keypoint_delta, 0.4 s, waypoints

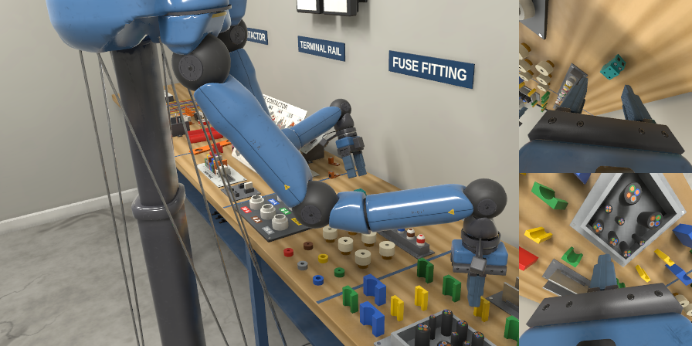R 382 653 835, -1 100 0, -97 0 23, 0. L 275 668 1552, 17 88 -44, 60 26 75, 62. Base. Camera 1623, -3 38 92, 100 8 0

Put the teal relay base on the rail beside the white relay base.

R500500500504500499495500501 L511494474454516555513519525 B500500500
